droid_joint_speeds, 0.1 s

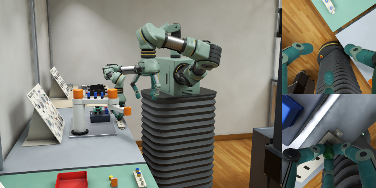R joints 83 49 -95 140 -134 105 59, 325 -193 34, 0 0 -100, -100 1 0, 16, tips 0 -16 146, 14 8 146, -14 8 146. L joints 145 67 -128 83 -122 134 -54, 419 520 298, 0 0 -100, 96 -27 0, 62, tips 0 38 146, 34 -19 147, -34 -19 147. Torso joints 334. Base. Camera 874 1616 522, -36 -92 -18, -93 36 -1

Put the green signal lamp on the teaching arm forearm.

[0.31, -0.09, 0.26, 0.01, 0.41, 0.22, -0.04, 0.99, 0.000, 0.000, 0.000, 0.000, 0.000, 0.000, 0.000, 0.000, 0.000, 0.00, 0.00, 0.00, 0.00, 0.00, 0.00, 0.00, 0.57, 0.000, 0.000, 0.000, 0.000, 0.000, 0.000, 0.000, 0.000, 0.000, 0.000, 0.000, 0.000, 0.00]
